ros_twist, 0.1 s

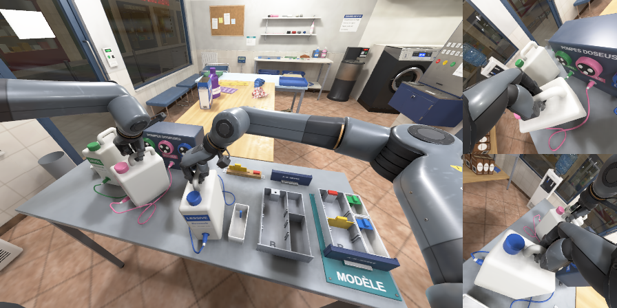R 454 123 1109, 0 -1 -100, 9 100 -1, 0, tips 16 43 121, 24 52 123, 6 46 121, -13 42 57. L 556 363 1112, 0 0 -100, -45 -89 0, 0, tips 15 -40 121, 24 -50 123, 6 -47 123, -14 -43 56. Base. Camera 137 3 1481, 77 3 -63, 4 -100 0

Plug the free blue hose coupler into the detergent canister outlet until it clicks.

right_twist: {linear: {x: 0.000, y: 0.000, z: 0.000}, angular: {x: 0.00, y: 0.00, z: 0.00}}
right_gripper: {position: 0.000}
right_thumb: {thumb_x: 0.000, thumb_y: 0.000, thumb_z: 0.000}
right_index: {index_x: 0.000, index_y: 0.000, index_z: 0.000}
right_middle: {middle_x: 0.000, middle_y: 0.000, middle_z: 0.000}
right_ring: {ring_x: 0.000, ring_y: 0.000, ring_z: 0.000}
left_twist: {linear: {x: 0.000, y: 0.000, z: 0.000}, angular: {x: 0.00, y: 0.00, z: 0.00}}
left_gripper: {position: 0.000}
left_thumb: {thumb_x: 0.000, thumb_y: 0.000, thumb_z: 0.000}
left_index: {index_x: 0.000, index_y: 0.000, index_z: 0.000}
left_middle: {middle_x: 0.000, middle_y: 0.000, middle_z: 0.000}
left_ring: {ring_x: 0.000, ring_y: 0.000, ring_z: 0.000}
cmd_vel: {linear: {x: 0.000, y: 0.000}, angular: {z: 0.00}}
